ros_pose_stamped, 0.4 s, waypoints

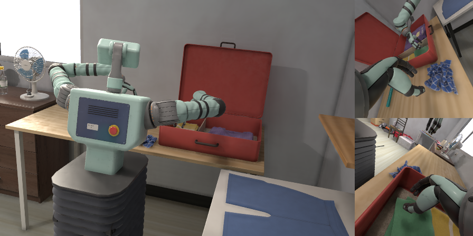R 536 -199 119, -28 1 -96, 10 99 -1, 32, tips 13 17 104, 18 62 105, 3 61 105. L 474 91 243, 0 0 -100, -50 87 0, 37, tips 12 -14 104, 17 -64 105, 3 -64 105. Base. Camera -1212 -583 748, 93 21 -31, 25 -97 8
right_pose: {position: {x: 0.5363, y: -0.1986, z: 0.1193}, orientation: {x: -0.050, y: -0.989, z: 0.000, w: 0.139}}
right_gripper: {position: 0.0325}
right_thumb: {thumb_x: 0.0127, thumb_y: 0.0166, thumb_z: 0.1043}
right_index: {index_x: 0.0181, index_y: 0.0620, index_z: 0.1052}
right_middle: {middle_x: 0.0034, middle_y: 0.0615, middle_z: 0.1053}
left_pose: {position: {x: 0.4738, y: 0.0907, z: 0.2427}, orientation: {x: 0.259, y: -0.966, z: 0.000, w: 0.001}}
left_gripper: {position: 0.0366}
left_thumb: {thumb_x: 0.0123, thumb_y: -0.0145, thumb_z: 0.1043}
left_index: {index_x: 0.0175, index_y: -0.0639, index_z: 0.1052}
left_middle: {middle_x: 0.0034, middle_y: -0.0635, middle_z: 0.1051}
base: {forward: 0.0000, left: 0.0000, turn_left: 0.000}

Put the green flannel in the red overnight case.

right_pose: {position: {x: 0.5337, y: -0.1895, z: 0.0680}, orientation: {x: 0.061, y: -0.984, z: -0.011, w: 0.167}}
right_gripper: {position: 0.0329}
right_thumb: {thumb_x: 0.0128, thumb_y: 0.0164, thumb_z: 0.1044}
right_index: {index_x: 0.0181, index_y: 0.0623, index_z: 0.1052}
right_middle: {middle_x: 0.0034, middle_y: 0.0619, middle_z: 0.1054}
left_pose: {position: {x: 0.4737, y: 0.0910, z: 0.2428}, orientation: {x: 0.258, y: -0.966, z: 0.000, w: 0.001}}
left_gripper: {position: 0.0374}
left_thumb: {thumb_x: 0.0122, thumb_y: -0.0147, thumb_z: 0.1043}
left_index: {index_x: 0.0175, index_y: -0.0643, index_z: 0.1060}
left_middle: {middle_x: 0.0034, middle_y: -0.0635, middle_z: 0.1052}
base: {forward: 0.0000, left: -0.0001, turn_left: 0.000}
